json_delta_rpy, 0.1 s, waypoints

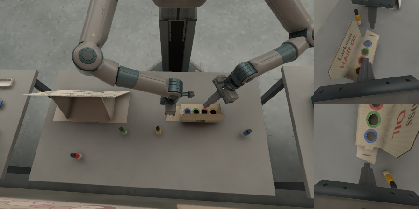R 538 -46 899, 3 -12 -99, 100 2 2, 0. L 507 153 930, 22 -46 -86, -91 -42 -1, 0. Base. Camera 879 -19 1858, -37 -8 -93, -5 100 -6

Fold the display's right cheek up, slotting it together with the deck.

{"right": {"position": {"x": 3.5, "y": -17.6, "z": -15.7}, "rotation": {"roll": -1.1, "pitch": 1.2, "yaw": -0.2}}, "left": {"position": {"x": -2.4, "y": -18.9, "z": -7.8}, "rotation": {"roll": -3.2, "pitch": -0.9, "yaw": 3.5}}, "base": {"forward": -0.2, "left": 0.0, "turn_left": 0.0}}
